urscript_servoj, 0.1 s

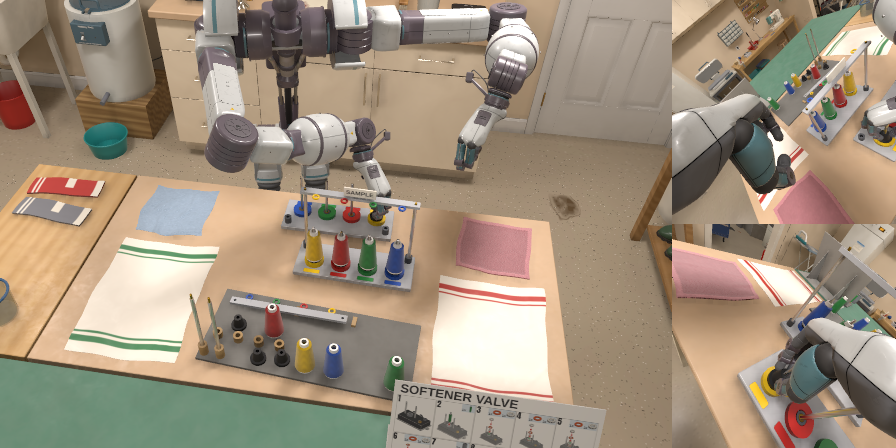R joints 97 -1 -114 121 39 -87 117, 389 244 66, -1 2 -100, 97 25 0, 14, tips 21 39 153, 34 72 154, 9 75 154. L joints 99 92 -78 116 105 -63 -17, 524 454 335, 0 0 -100, -77 64 0, 15, tips 24 -33 134, 26 -82 136, 8 -55 93. Torso joints 550. Base. Camera 1786 -71 1372, -71 9 -69, 12 99 1
servoj([1.6870, -0.0156, -1.9812, 2.1044, 0.6816, -1.5179, 2.0488]) # right
rq_move(226) # right
set_thumb([0.021, 0.039, 0.153]) # right
set_index([0.034, 0.072, 0.154]) # right
set_middle([0.009, 0.075, 0.154]) # right
servoj([1.7241, 1.6102, -1.3633, 2.0282, 1.8270, -1.0993, -0.3018]) # left
rq_move(224) # left
set_thumb([0.024, -0.033, 0.134]) # left
set_index([0.026, -0.082, 0.136]) # left
set_middle([0.008, -0.055, 0.093]) # left
set_torso([0.550])
set_base([0.000, 0.000, 0.0000])

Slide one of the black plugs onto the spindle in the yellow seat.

servoj([1.6867, -0.0143, -1.9810, 2.1043, 0.6812, -1.5156, 2.0483]) # right
rq_move(255) # right
set_thumb([0.022, 0.048, 0.151]) # right
set_index([0.032, 0.067, 0.153]) # right
set_middle([0.009, 0.072, 0.153]) # right
set_thumb([0.024, -0.033, 0.133]) # left
set_index([0.025, -0.082, 0.135]) # left
set_base([0.000, 0.000, 0.0001])
